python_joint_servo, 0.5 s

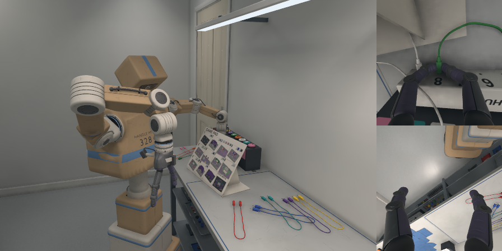R joints 144 42 -130 118 -72 33 68, 337 -320 270, 0 0 -100, 0 100 0, 126, tips 0 -74 146, 0 74 147. L joints 47 84 -63 83 -69 3 38, 275 581 30, 5 -8 -100, -65 76 -9, 4, tips 0 10 144, 0 -10 145. Torso joints 513. Base. Camera 722 -995 699, -39 89 -25, 91 40 0
right.servo_j([2.516, 0.730, -2.265, 2.060, -1.261, 0.569, 1.182])
right.gripper.move(0.126)
right.move_thumb(0.000, -0.074, 0.146)
right.move_index(0.000, 0.074, 0.147)
left.servo_j([0.813, 1.467, -1.105, 1.445, -1.212, 0.047, 0.660])
left.gripper.move(0.004)
left.move_thumb(0.000, 0.010, 0.144)
left.move_index(0.000, -0.010, 0.145)
torso.move(0.513)
base.move(0.000, 0.000, 0.000)

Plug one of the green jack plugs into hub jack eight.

right.servo_j([2.512, 0.725, -2.266, 2.052, -1.260, 0.570, 1.179])
left.servo_j([0.850, 1.417, -1.094, 1.338, -1.248, 0.036, 0.597])
left.gripper.move(0.000)
left.move_thumb(0.000, -0.020, 0.125)
left.move_index(0.000, 0.033, 0.112)
